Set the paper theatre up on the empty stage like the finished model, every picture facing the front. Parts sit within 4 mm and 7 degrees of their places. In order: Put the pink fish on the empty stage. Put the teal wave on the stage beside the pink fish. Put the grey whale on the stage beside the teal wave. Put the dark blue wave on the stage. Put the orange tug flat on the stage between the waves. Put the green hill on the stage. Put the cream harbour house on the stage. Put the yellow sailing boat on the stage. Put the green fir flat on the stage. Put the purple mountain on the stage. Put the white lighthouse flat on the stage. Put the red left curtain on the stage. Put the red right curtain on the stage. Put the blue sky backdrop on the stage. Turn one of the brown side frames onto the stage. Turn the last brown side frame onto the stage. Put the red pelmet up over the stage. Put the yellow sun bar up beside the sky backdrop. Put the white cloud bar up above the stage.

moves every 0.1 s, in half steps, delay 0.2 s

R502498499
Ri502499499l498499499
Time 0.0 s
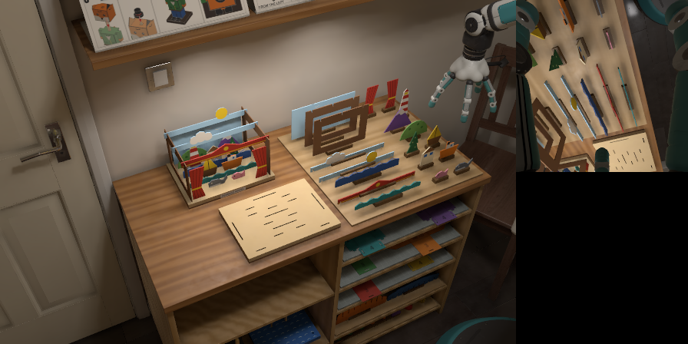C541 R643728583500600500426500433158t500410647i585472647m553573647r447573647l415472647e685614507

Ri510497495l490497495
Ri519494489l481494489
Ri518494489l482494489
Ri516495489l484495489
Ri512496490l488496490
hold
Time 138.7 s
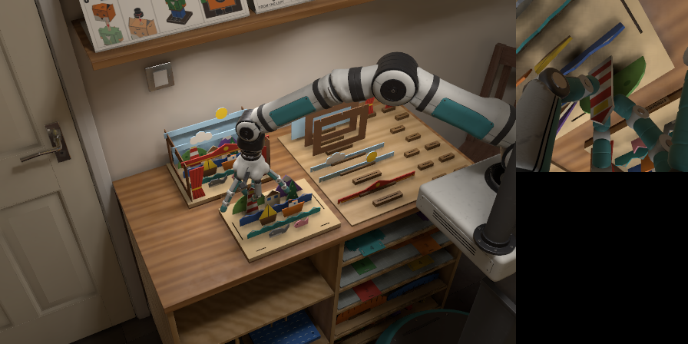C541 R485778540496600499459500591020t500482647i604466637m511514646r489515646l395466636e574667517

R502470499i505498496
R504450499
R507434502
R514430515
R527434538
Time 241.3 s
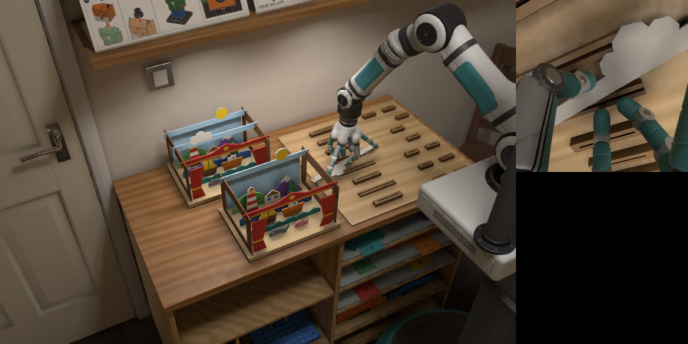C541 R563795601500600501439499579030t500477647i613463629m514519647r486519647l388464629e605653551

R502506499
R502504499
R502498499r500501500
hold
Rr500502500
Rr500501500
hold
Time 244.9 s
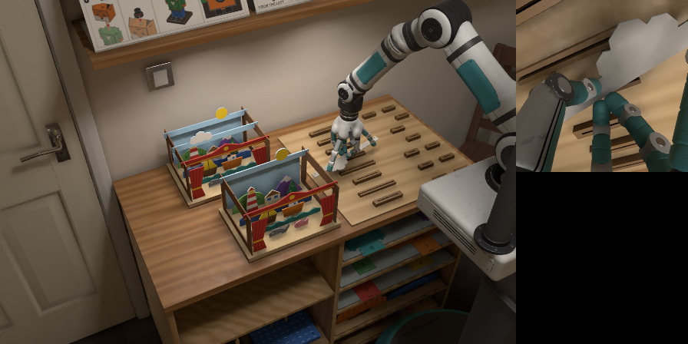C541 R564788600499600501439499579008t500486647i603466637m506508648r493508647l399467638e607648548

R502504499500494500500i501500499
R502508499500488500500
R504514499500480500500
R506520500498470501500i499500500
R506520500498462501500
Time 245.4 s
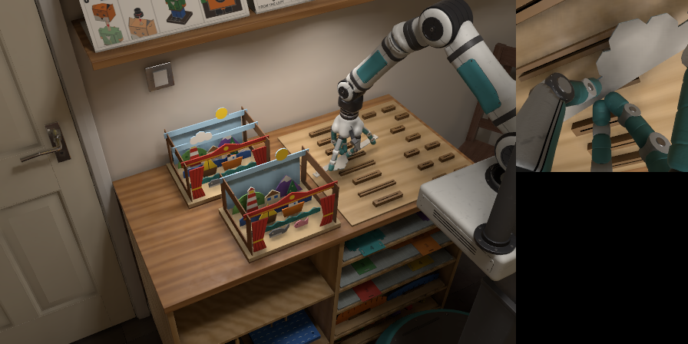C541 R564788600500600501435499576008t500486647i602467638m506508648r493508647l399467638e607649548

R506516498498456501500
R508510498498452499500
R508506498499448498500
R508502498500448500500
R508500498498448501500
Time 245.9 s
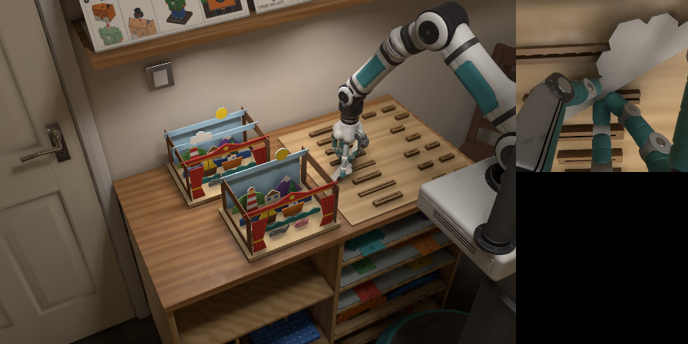C541 R565793600500600499412501547008t500486647i601467638m506508648r493508647l399467638e606652551

R506498500498450499500
R506498500498454499500
R506500498498460501500
R506500498500468500500
R506502498500476500500
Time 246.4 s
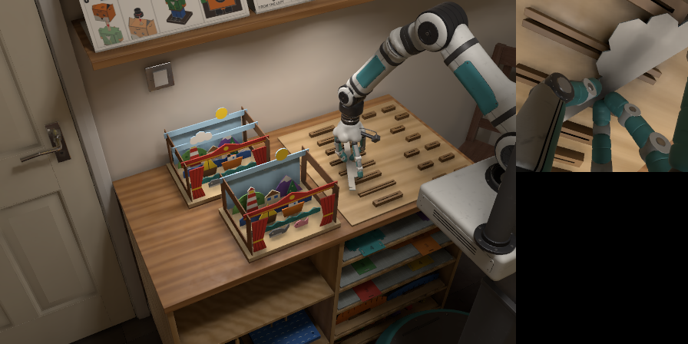C541 R566794600502600498400502500008t500486647i601467638m506508648r493508647l399467638e606652551

R504502499500484500500
R502504499
R502506499
R502502499500500500500
R502498499
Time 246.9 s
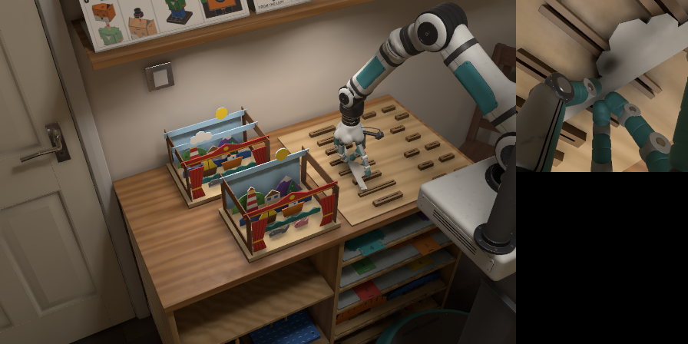C541 R566795600502600498402502480008t500486647i601467638m506508648r493508647l399467638e606653551

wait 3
Rt500501498i503499498m499500498r500500499l497499498
Rt500495499i507498495m504506499r496506500l492497494
Rt500491500i511497492m508512501r493510500l489496492
Ri509497493m507510500r494510500l491497493
hold
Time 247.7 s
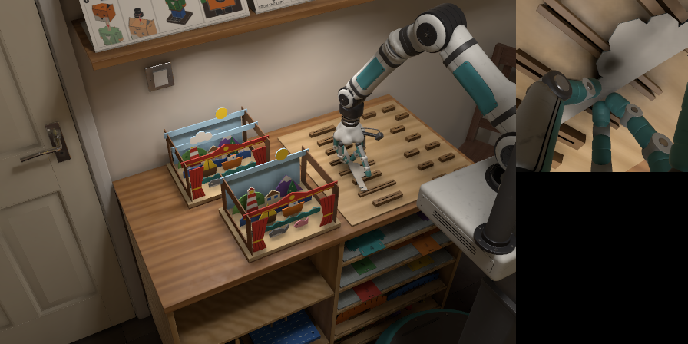C541 R566796600502600498402502480012t500484646i605465635m508510646r492510646l394466635e606654552

hold
Rl499500498
hold
Rl497499497
R502494499l498499498
hold
R504496499l496499496
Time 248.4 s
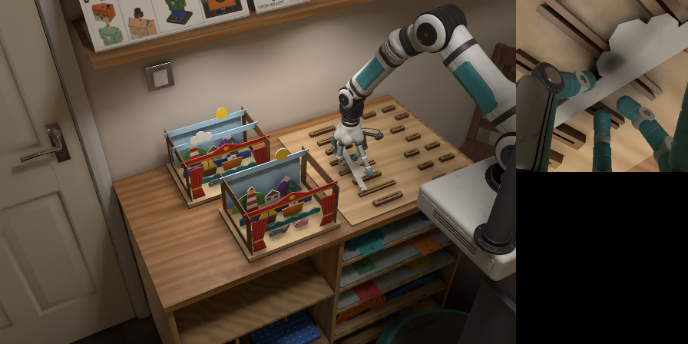C541 R566796600502600498402502480031t500477647i613463629m514519647r486519646l390465632e606654552

hold
hold
hold
R503498497501500502500
R509498495504498505500
R511500495505498505500
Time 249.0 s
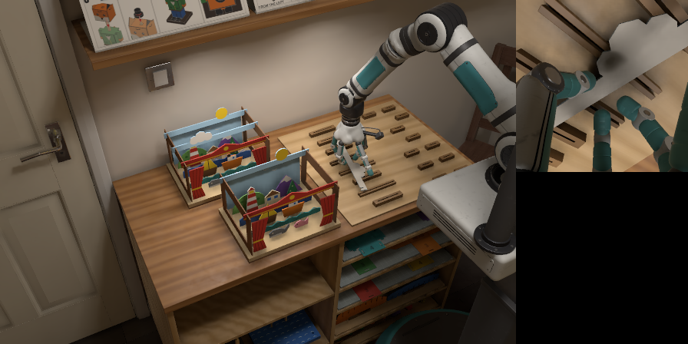C541 R567795600502600498402502480031t500477647i613463629m514519647r486519646l389464631e606653551

R507504496
R502506499
R502506499
R502504499
R502504499
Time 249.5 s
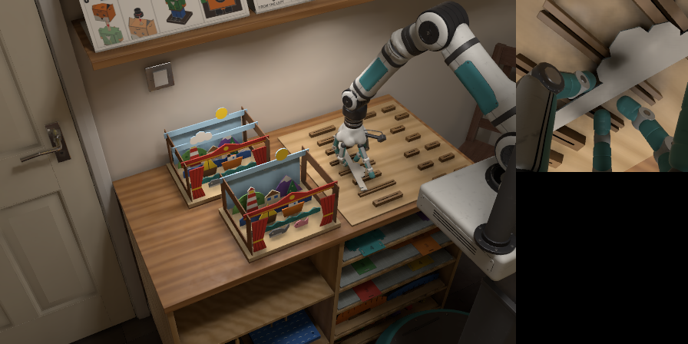C541 R568796600500600500402500479031t500477647i613463629m514519647r486519646l389464631e607652551

R502504499
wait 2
Rt500502500m499499500r500499501l498499498
Rt500506500m497496500r502497501
hold
Rt500506500m497496500r503496500
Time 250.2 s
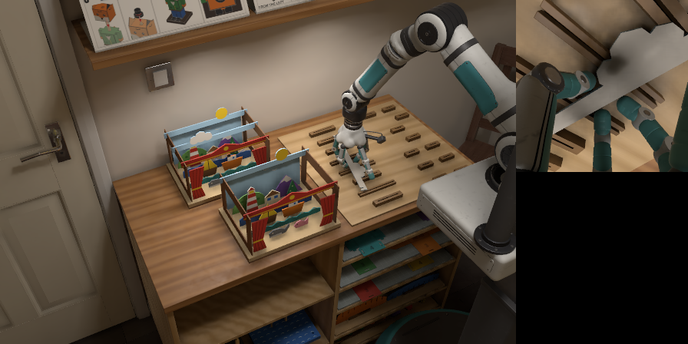C541 R568798599500600500402500479030t500477647i613463629m514519647r487519646l389464631e606653552

Rt500506500m497496500r503495500
Rt500501499m500500499r503495499
Rt500504497m498497498r502497498l499500499
Rt500507495i498501502m496494496r503495496l502500501
Rt500511494i494502506m495493496r504494495l505502504
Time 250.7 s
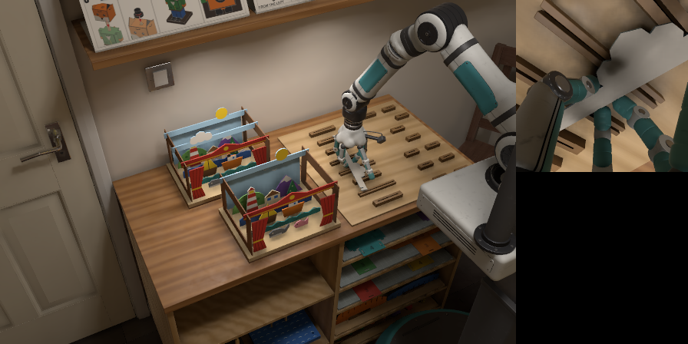C541 R568797600500600500402500479021t500482648i613463629m511515648r490515648l388464630e606653552

Rt500510495i493503506l507502506
Ri493503506m497494497l506502504
R504492499i493502505m498493497r502493497l504501503
R504486499
R502478499i499500501l505502503
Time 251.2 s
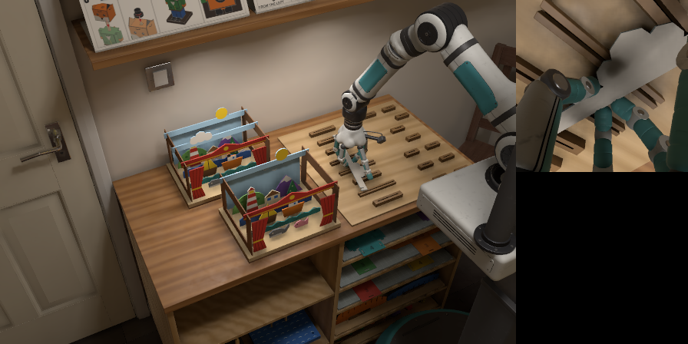C541 R568798599500600500402500479018t500483646i604466637m510515646r491515646l397467638e606653552

R502472499l503501502
R502460499
R501456498i502500499l503501502
R502470499
hold
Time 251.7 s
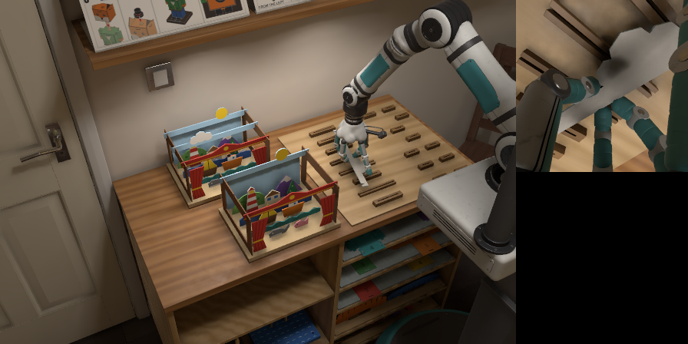C541 R568791599500600500402500479019t500483646i599468641m510515646r491515646l402468641e608649549

R502498499
hold
R502494499
R504482499
R504468499m499492497r501492497
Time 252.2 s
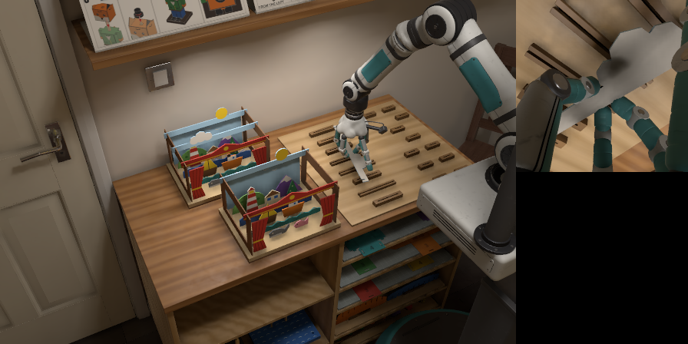C541 R568788599500600500402500479019t500483646i600468640m510515646r491515646l405469643e609647548

R501446496
R494428487
R480418466
R467416441
R455424421
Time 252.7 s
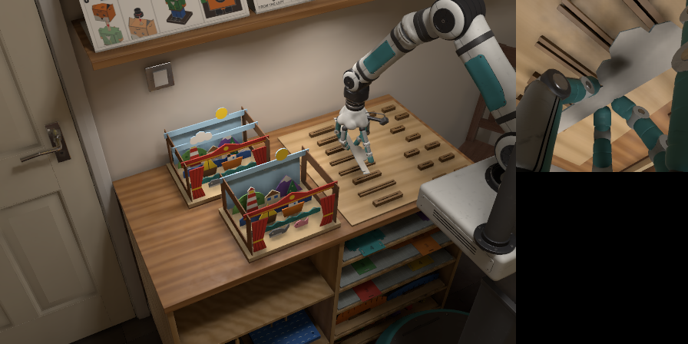C541 R567776598500600500402500479019t500483647i600468640m510514646r490514646l405469643e612640543

R448436411498502501500
R444448406498516501500
R443454402498530501500
R443456402498540501500
R443458402498548501500
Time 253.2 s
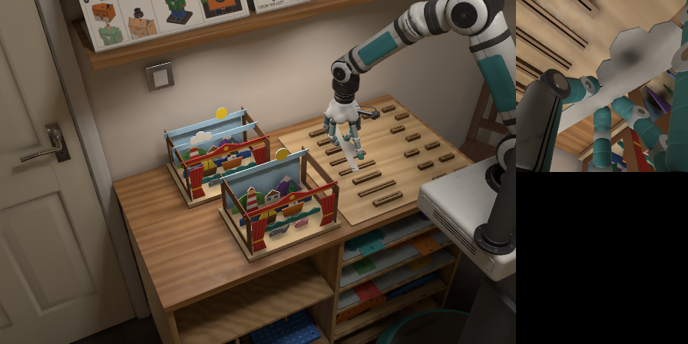C541 R554758577500600500401500485019t500483647i600468640m510514646r490514646l405469643e614629526

R443458400498552501500
R443456400496554501500
R443456402496556501500
R443456402499558502500
R443460400499558502500
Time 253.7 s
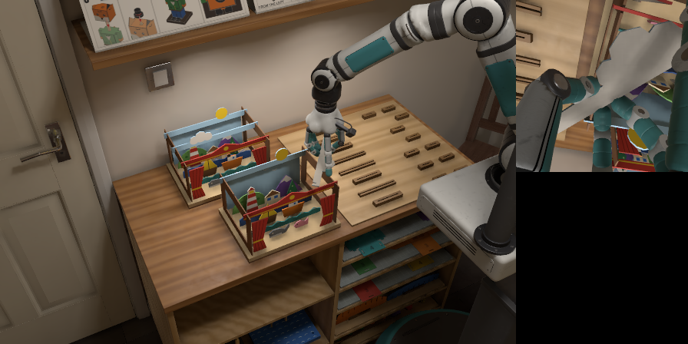C541 R537746549500600500404500530019t500483647i600468640m510514646r490514646l405469643e613625513

R443462400498556501500
R442470398496554501500
R442480398496550501500
R446498405498542501500
R451516416499534502500
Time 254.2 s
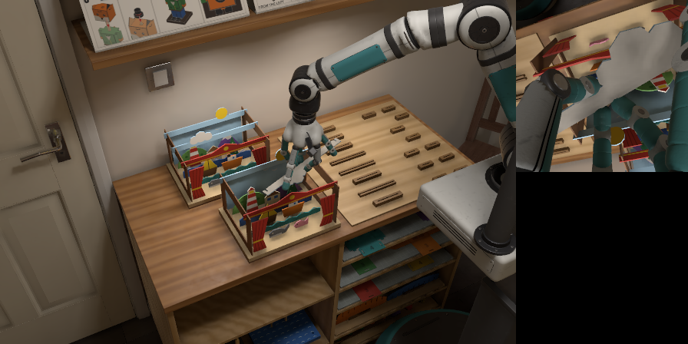C541 R520736521499600499433500575019t500483647i600468640m510514646r490514646l405469643e610626503

R467534443499522502500
R485546469498512501500
R497544488
R501534498
R502518499501500502500
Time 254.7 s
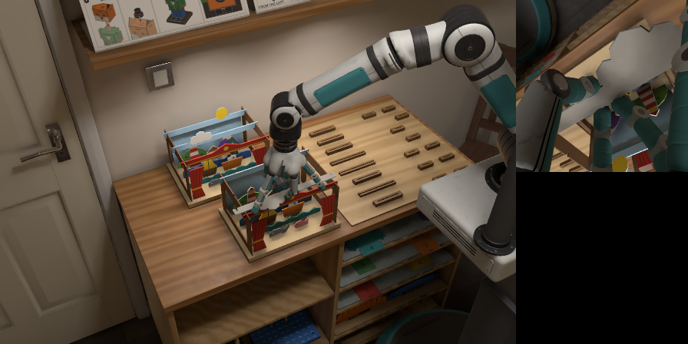C541 R508742502498600499456501590019t500483647i600468640m510514646r490514646l405469643e600631498

hold
hold
hold
B500502500
B500508500
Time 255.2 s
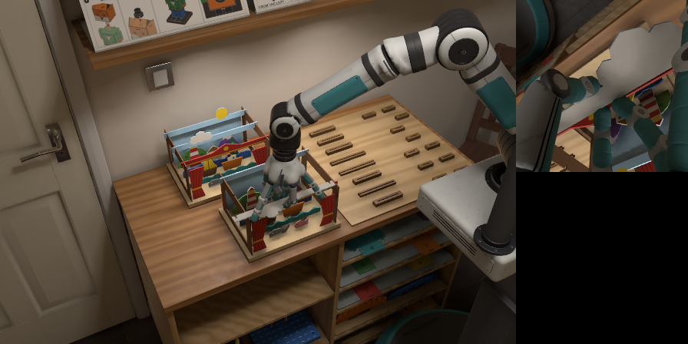C541 R508747502498600499457500590019t500483647i600468640m510514646r490514646l405469643e598633498

B500516500
B500525500
B500532500
B500539500
B499544500
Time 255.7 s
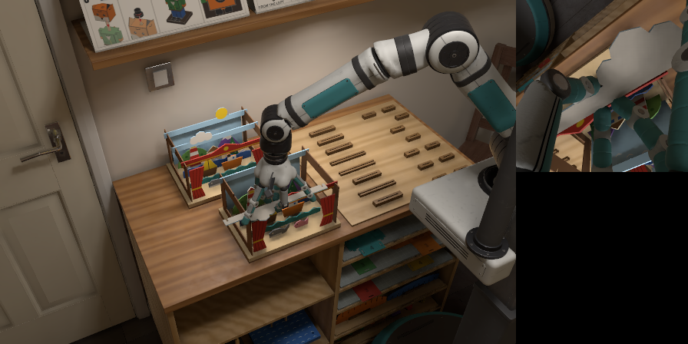C541 R501747498498600499457500590019t500483647i600468640m510514646r490514646l405469643e592633495

B499548500
B500551501
Rm500492497r500492497 B500552501
B500552500
B500551500
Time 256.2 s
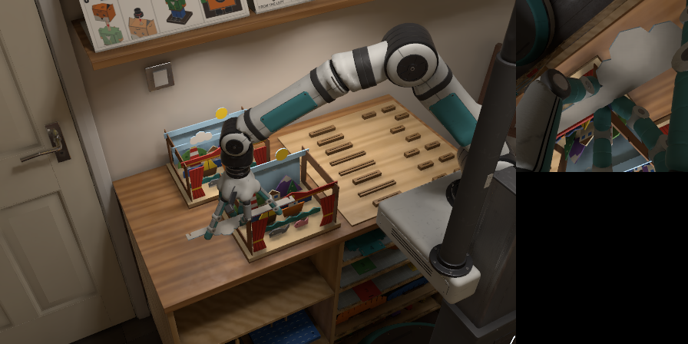C541 R477747486498600499457500590019t500483647i600468640m510514646r490514646l405469643e570633484

B499548500
B499544500
B500539500
B500533501
B500525500
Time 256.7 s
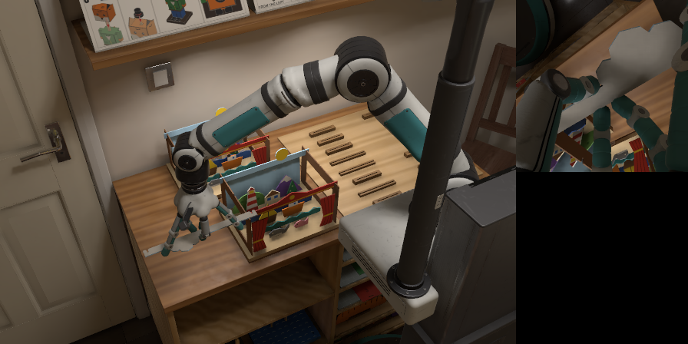C541 R453747474498600499457500590019t500483647i600468640m511514646r490514646l405469643e545633471

B500517500
B500509500
hold
hold
hold
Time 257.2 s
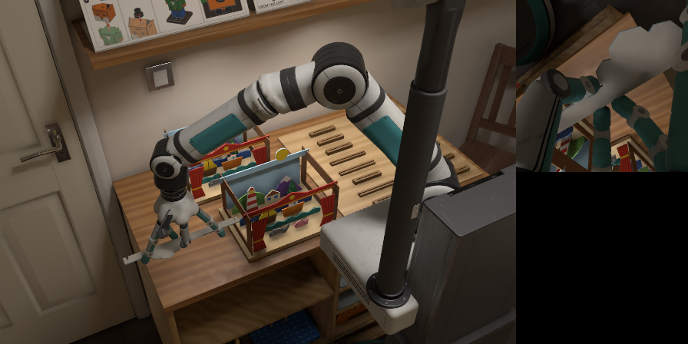C541 R444747470498600499457500590019t500483647i600468640m511514646r490514646l405469643e534633466

hold
hold
hold
hold
hold
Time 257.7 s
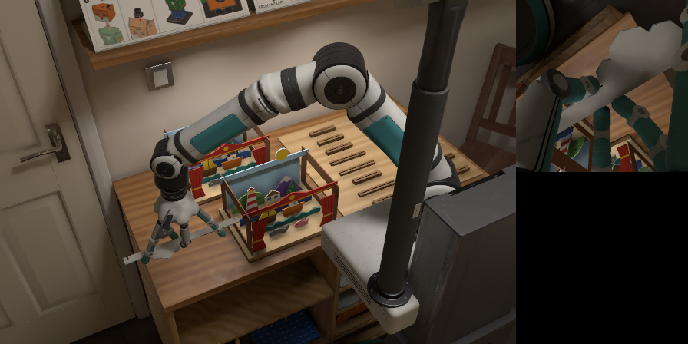C541 R444747470498600499457500590019t500483647i600468640m511514646r490514646l405469643e534633466

R501500502
R501506504
R501526504
R502548501
R502568499
R502582499
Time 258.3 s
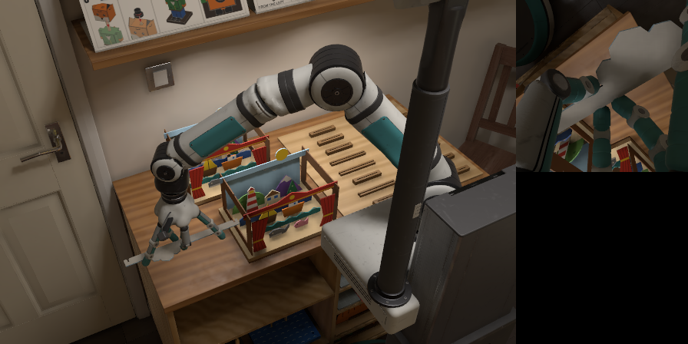C541 R444751470498600499457500590019t500483647i600468640m511514646r490514646l405469643e532634466

R504586499
R504586499m498493497r501493497
R502586499
R502586499
R504582499
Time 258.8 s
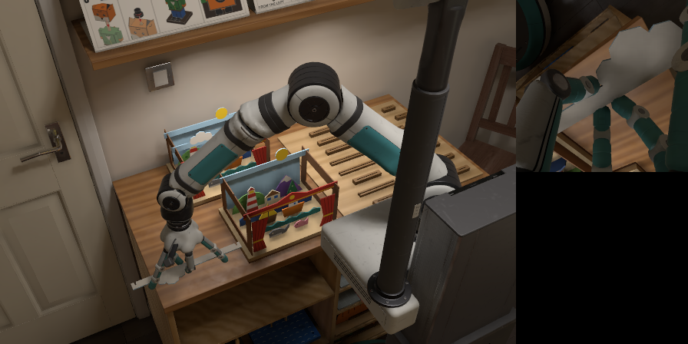C541 R444775470498600499457500590019t500483647i600468640m511514646r490514646l405469643e523643467

R504576499
R502554499
R502532501
R504512501
hold
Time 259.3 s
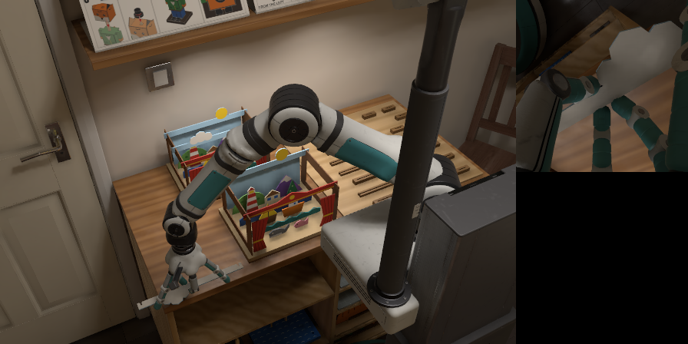C541 R444795470498600499457500590019t500483647i600468640m511514646r490514646l405469643e514655467

hold
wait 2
R500498500
hold
R502502499
R501506498
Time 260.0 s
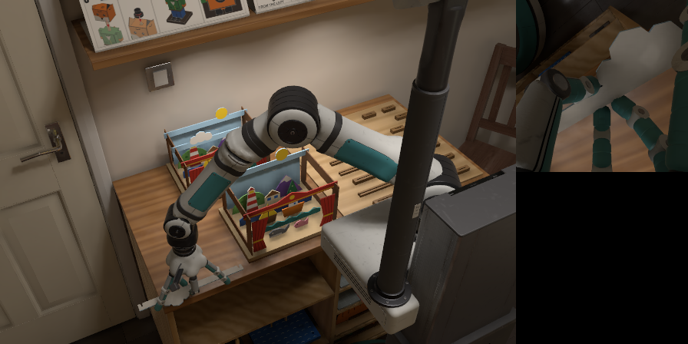C541 R444796470498600499457500590019t500483647i600468640m511514646r490514646l405469643e513657467

R501510498
R502510499
R502508499
R502508499
R502508499
